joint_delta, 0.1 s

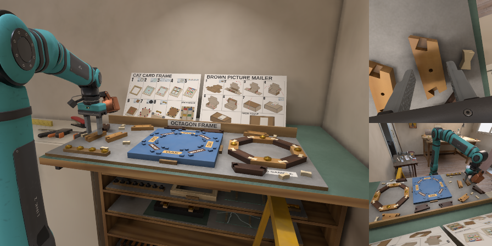R joints -32 -3 107 0 76 26, 539 298 44, 0 0 -100, -10 100 0, 47. Base. Camera -138 -461 338, 87 42 -26, 44 -90 1

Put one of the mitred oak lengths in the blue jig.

R500502512500487504500 B500500500
